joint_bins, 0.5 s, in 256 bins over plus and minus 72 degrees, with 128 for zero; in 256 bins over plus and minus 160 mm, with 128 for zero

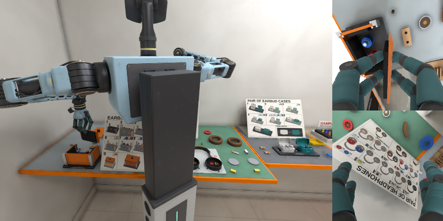R joints 109 94 -90 129 -79 105 127, 332 -360 380, 0 0 -100, 0 100 0, 112, tips 19 -66 131, 19 66 131, -19 66 131, -19 -66 131. L joints 69 62 -88 112 -105 79 -1, 420 254 172, -1 0 -100, 63 -78 -1, 8, tips 19 12 130, 19 -12 130, -19 -12 130, -19 11 130. Torso joints 847. Base. Camera -513 275 590, 79 -50 -35, -53 -85 0

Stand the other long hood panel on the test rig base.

128 128 128 128 128 128 128 255 128 128 128 128 128 128 128 128 128 128 128 128 125 131 129 126 127 124 138 0 128 128 128 128 128 128 128 128 128 128 128 128 128 128 128 128
